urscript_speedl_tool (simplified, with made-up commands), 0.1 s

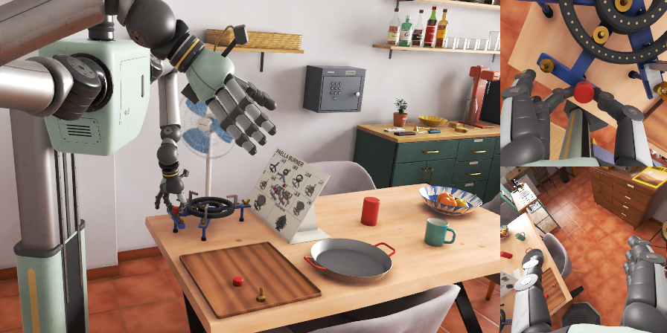R 31 148 760, 80 60 1, -13 19 -97, 126, tips 0 -75 145, 23 74 147, 0 74 147, -23 74 147. L -243 691 1642, 11 98 19, 81 2 -58, 21, tips 0 20 143, 23 -78 145, 0 -18 145, -23 -77 145. Base. Camera 789, 2 29 96, 100 -6 0

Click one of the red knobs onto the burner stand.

right: speedl(in_tool([0.001, -0.003, 0.002, 0.00, 0.00, 0.00]), a=5)
right: rq_move(0)
right: set_thumb([0.000, 0.000, 0.000])
right: set_index([0.000, 0.000, 0.000])
right: set_middle([0.000, 0.000, 0.000])
right: set_ring([0.000, 0.000, 0.000])
left: speedl(in_tool([0.006, 0.000, -0.018, 0.00, 0.00, 0.00]), a=5)
left: rq_move(243)
left: set_thumb([0.000, 0.000, 0.000])
left: set_index([0.000, 0.000, 0.000])
left: set_middle([0.000, 0.000, 0.000])
left: set_ring([0.000, 0.000, 0.000])
set_base([0.000, 0.000, 0.00])
